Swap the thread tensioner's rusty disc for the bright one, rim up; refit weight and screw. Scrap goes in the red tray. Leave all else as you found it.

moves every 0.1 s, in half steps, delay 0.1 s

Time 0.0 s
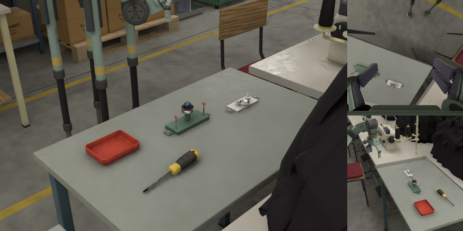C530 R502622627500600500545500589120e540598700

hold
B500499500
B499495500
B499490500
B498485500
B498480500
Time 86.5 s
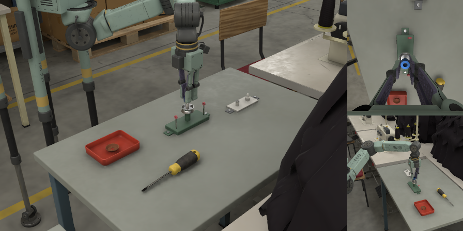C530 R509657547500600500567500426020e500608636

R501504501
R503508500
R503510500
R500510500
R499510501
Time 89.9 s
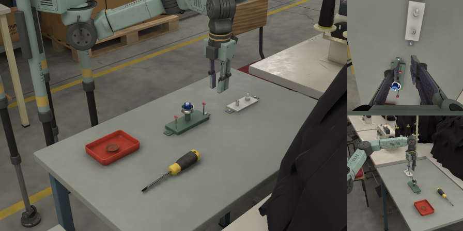C530 R536656563499600500576500435027e501611645

R570546540500490497500
R545558528500494497497
R523556513500498500497
R507540504500500500500
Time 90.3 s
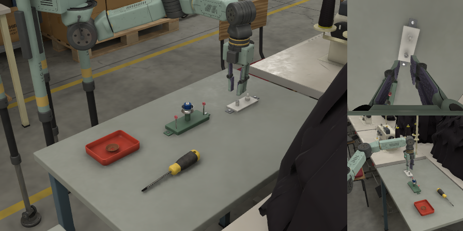C530 R551665571500600500581500441024e502616647

R500524500
hold
hold
hold
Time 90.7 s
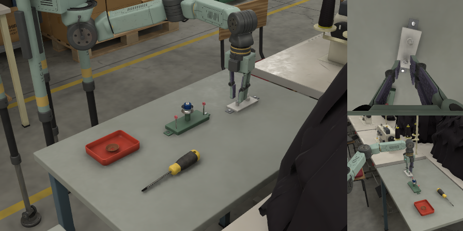C530 R551671572500600500581500441024e503619648

R501506499
R501512499
R500516497
R499514499
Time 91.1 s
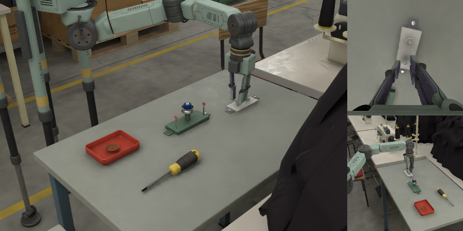C530 R552673572500600500581500441024e503619648

hold
hold
R500500500
R500500500500500500485
hold
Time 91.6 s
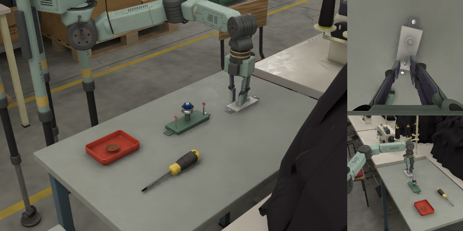C530 R551674572500600500581500441024e503620648

hold
hold
hold
hold
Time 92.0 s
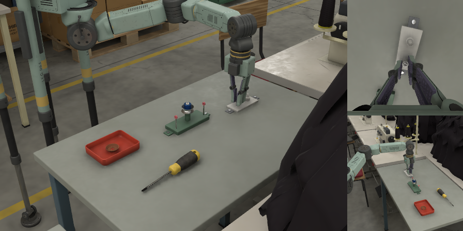C530 R551674572500600500581500441013e503620648

R500500500500500500494
hold
hold
hold
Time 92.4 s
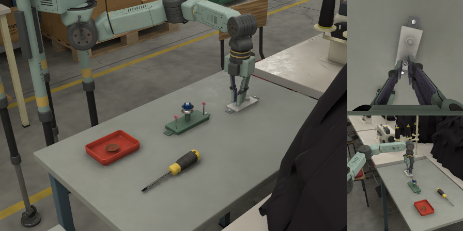C530 R551674572500600500581500441013e503620648

R500500500500500500504
hold
hold
R500496500
R500492500
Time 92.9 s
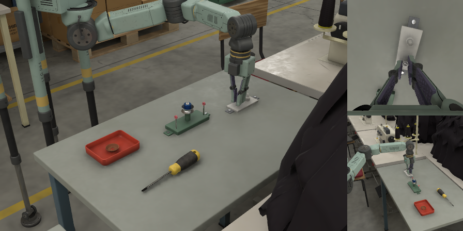C530 R551674572500600500581500441013e503620648

R500486500
R500480500
R499462499
R491446495
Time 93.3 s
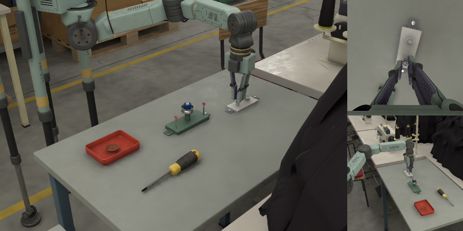C530 R551671572500600500581500441013e503619648

R472434483501496499500
R449436469500492500500
R426452456500488500500
R415474451500486500500
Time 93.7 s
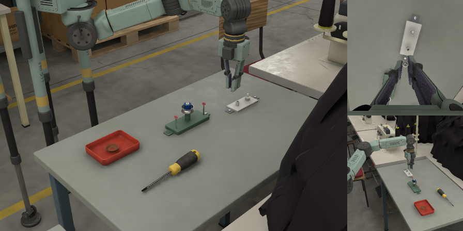C530 R544658567500600500583499444013e501612646

R410486447500486500500
R407488444500486503500e496490478
R407490444500486503500
R410494447500486503500
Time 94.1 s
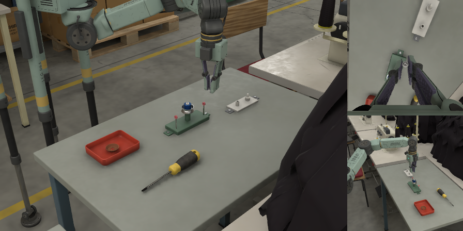C530 R526655556501600500588499453013e500608643

R419500452500488500500
R438510464500490500500
R461518477
R484520491
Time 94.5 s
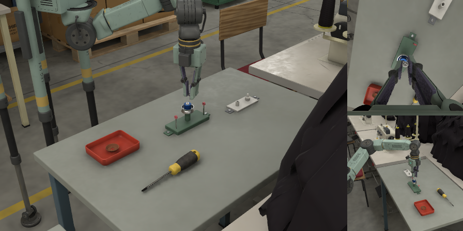C530 R510655548501600500592500460013e499605637

R497514497
R500506500
hold
hold
R500502500
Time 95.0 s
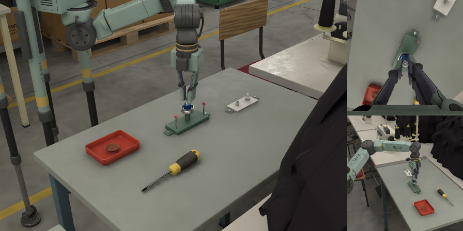C530 R509658547500600500592500460013e499606636

R500504500
R500508500
R500508500
R500508500
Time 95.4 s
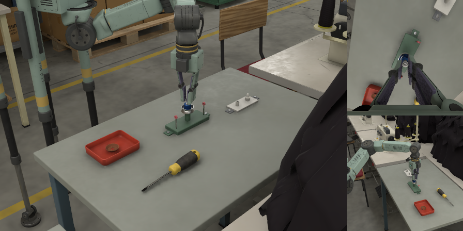C530 R509659547500600500592500460013e499607636

R500508500
R500508500
hold
hold
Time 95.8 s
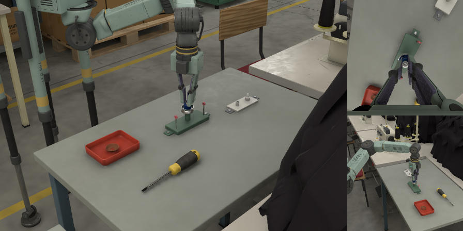C530 R509660547500600500592500460013e500607636

R501502501500524500500
R501502501500554500500
R501502501500584500500
R501502501500604500500
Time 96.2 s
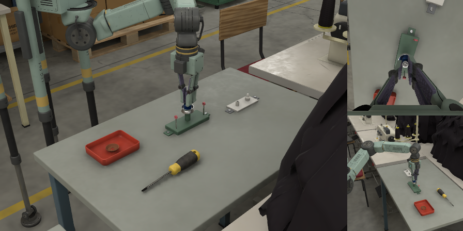C530 R509660547500600500579500439013e500608636

R501502501500614500500e510530498
R503502500500618500500
R503502500500618500500
R503502500500618500500
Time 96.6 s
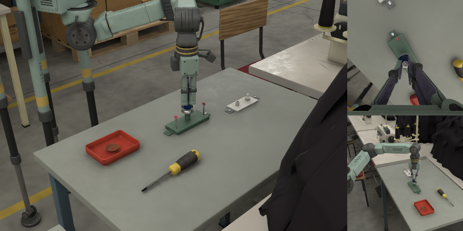C530 R509660547500600500511500401013e502614636

R501502499500618500500
R501502499500616500500
R501502499500618500500e499498501
R501502499500618500500
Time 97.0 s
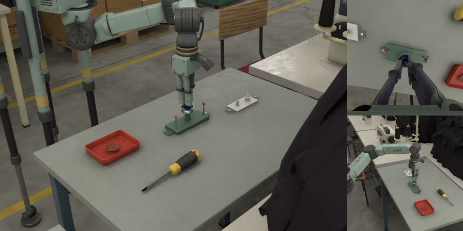C530 R509660547500600500433500426013e503617635

R501502499500614500500
R501502499500618500500e503510500
R501502499500618500500e497488506
R500502500500618500500
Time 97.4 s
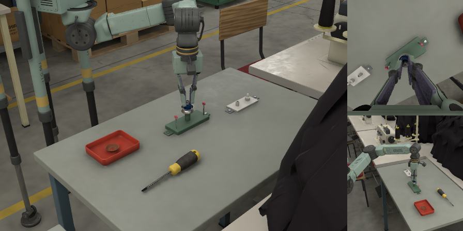C530 R510660547500600500400500500013e503618635

R500502500500616500500
R500502500500618500500e500502500
R500502500500616500500e497490503
R500502500500616500500
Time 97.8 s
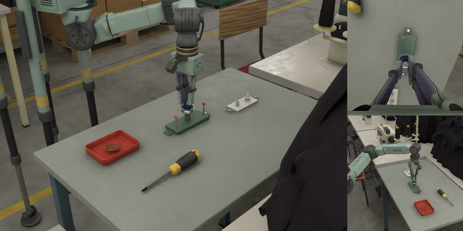C530 R509660547500600500432500573013e503617635

R500502500500620500500
R500502500500620500500e501504499
R500502500500616500500e497488503
R500502500500616500500
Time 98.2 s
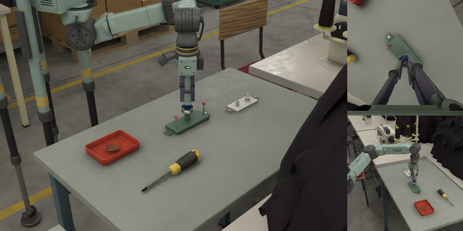C530 R509660547500600500509500600013e503618635

R500502500500618500500
R500502500500614500500
R500502500500596500500
R500502500501572499510
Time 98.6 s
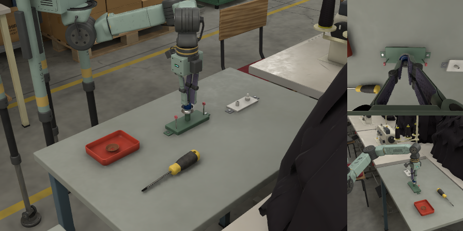C530 R509660547500600500579500561013e503619635

R500502500500540500508
R500502500500516500500
hold
R500498500500496500500
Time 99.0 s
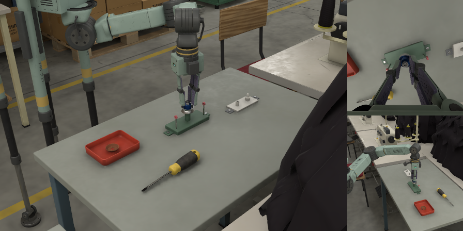C530 R509661547500600500592500540021e503620635

R500498500500474500500
R500498500500448500500
R500500500500418500500
R501500499500396500500
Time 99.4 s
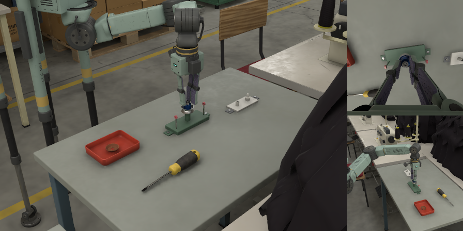C530 R509660547500600500579500561021e503619635

R501500499500384500500
R500500500500384500500
R501500501500384500500
R501500501500382500500
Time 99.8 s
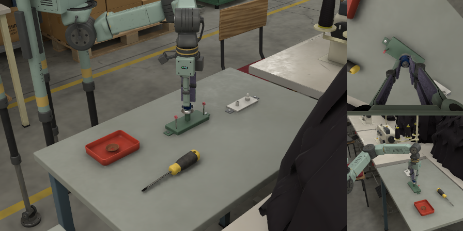C530 R509661547500600500510500599021e502616635

R500500500500382500500
R500500500500384500500
R500500500500382500500
R500500500500382500500
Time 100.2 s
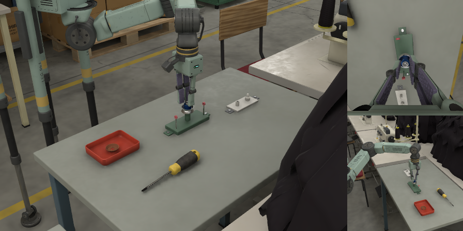C530 R510661547500600500433500574021e501611636

R500498500500384500500
R500498500500384500500e496488502
R500500500500382500500e500500503
R500502500500384500500
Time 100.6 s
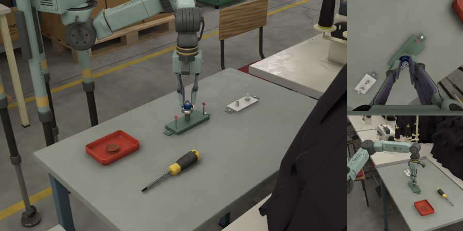C530 R510660547500600500400500500021e499607636

R500500500500384500500e500502503
R499498501500384500500e501504501
R500500500500384500500e500500503
R500500500500382500500e501502501
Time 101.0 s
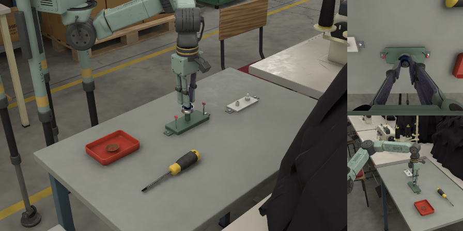C530 R510660547500600500433500426021e499607637

R500500500500384500500
R500502500500382500500e501504501
R500500500500382500500e501506501
R499500501500382500500
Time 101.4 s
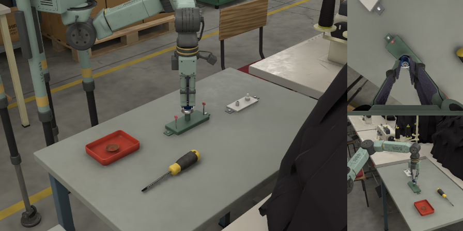C530 R509660547500600500510500400021e499606637

R500500500500384500500e500502500
R499498499500388500500e501504499
R500502500500402500500
R500500500500428500500
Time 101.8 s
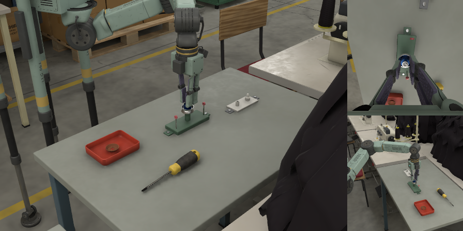C530 R509661547500600500579500438021e499607637

R500500500500458500500
hold
hold
hold
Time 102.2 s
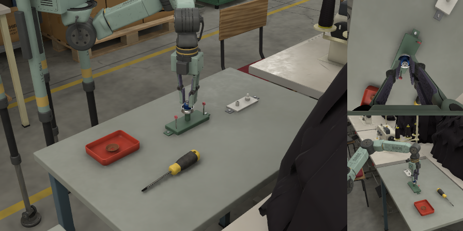C530 R509661547500600500592500460021e499605637

R500498500500500500488
hold
hold
hold
hold
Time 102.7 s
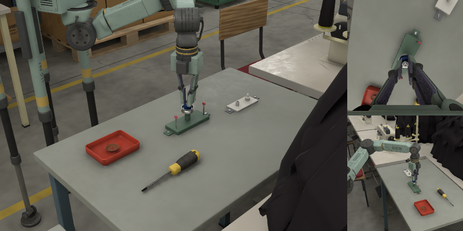C530 R509660547500600500592500460013e499605637

hold
R500500500500504500495
R500500500500526500500
R500500500500552500500
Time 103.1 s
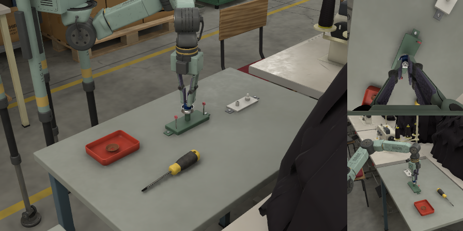C530 R509660547500600500591500458013e499605637

R500500500500584500500
R500500500500604500500
R500500500500616500500
R500500500500618500500e511532497
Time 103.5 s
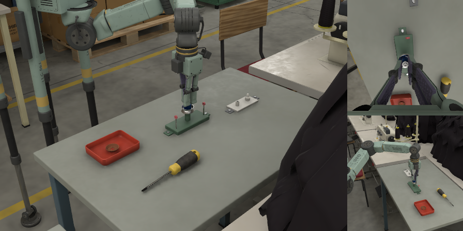C530 R509661547500600500550500413013e500608637

R500500500500618500500
R500500500500618500500
R500500500500618500500
R500500500500616500500
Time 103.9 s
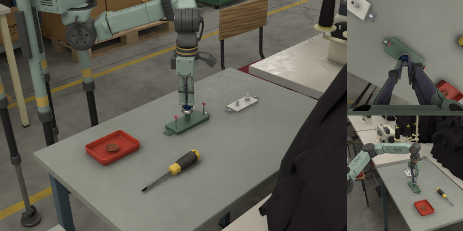C530 R509661547500600500469500405013e502614636

R500500500500618500500
R500500500500618500500e501506499
R500500500500618500500e499494499
R500500500500618500500
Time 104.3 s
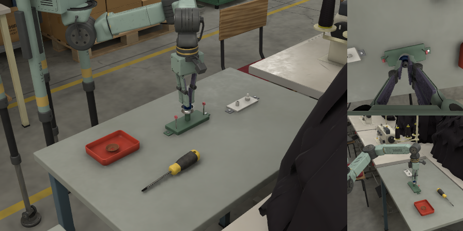C530 R510661547500600500409500459013e503617635

R500500500500618500500
R500500500500618500500e500500500
R500500500500620500500e497488500
R500500500500618500500
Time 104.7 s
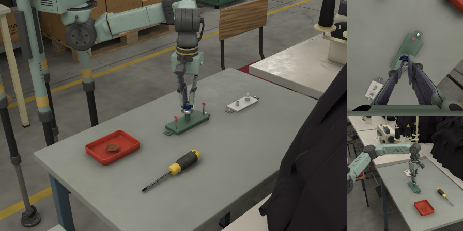C530 R510661547500600500408500540013e503617635

R500500500500618500500
R500500500500618500500e500500500
R500500500500616500500e497488500
R500500500500616500500
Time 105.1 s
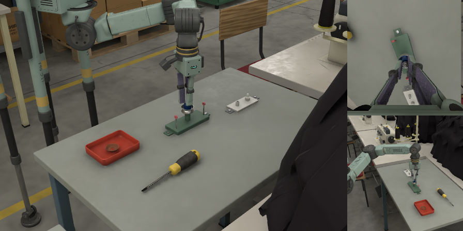C530 R509661547500600500468500595013e503617635

R500500500500618500500
R500500500500616500500e500502500
R500500500500618500500e497490503
R500500500500614500500
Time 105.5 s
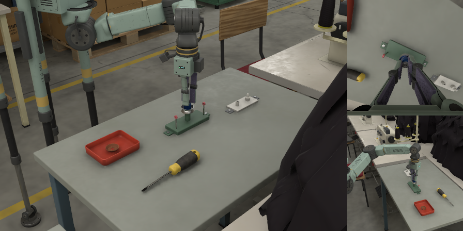C530 R509661547500600500549500587013e503618635

R500500500500596500500
R500500500499572499510
R500500500499542499508
hold
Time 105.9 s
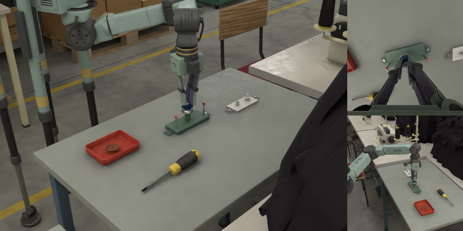C530 R509661547500600500590500543013e503618635

hold
R500500500500500500500
hold
hold
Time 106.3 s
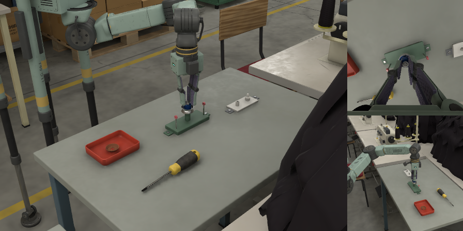C530 R509661547500600500592500540019e503619635

hold
R500500500500496500500
R500500500500474500500
R501498499500448500500
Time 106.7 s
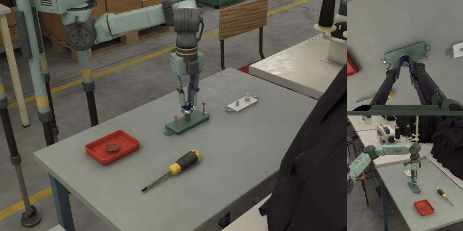C530 R509661547500600500591500542021e503619635

R501498499500418500500
R500500500500396500500
R500500500500386500500
R500500500500382500500
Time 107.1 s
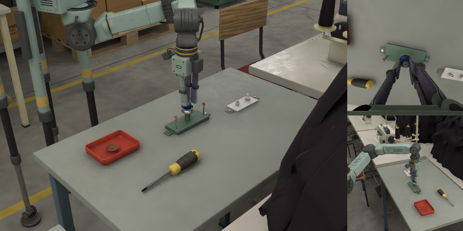C530 R509661547500600500550500587021e502616635

R500500500499382501500
R501500501499380501500
R501500501500382500500
R500500500500384500500
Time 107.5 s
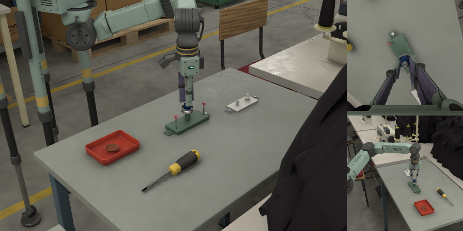C530 R510661547500600500469500595021e501612636

R500500500500382500500
R500500500500382500500e494484500
R500500500500384500500e499496501
R500500500500384500500
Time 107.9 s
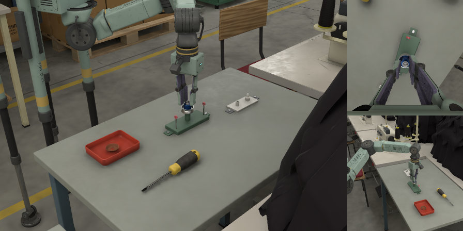C530 R509661547500600500409500542021e499607636

R500500500500382500500e501504501
R500498500500384500500
R500500500499384501500e500500503
R500498500500384500500e502506504
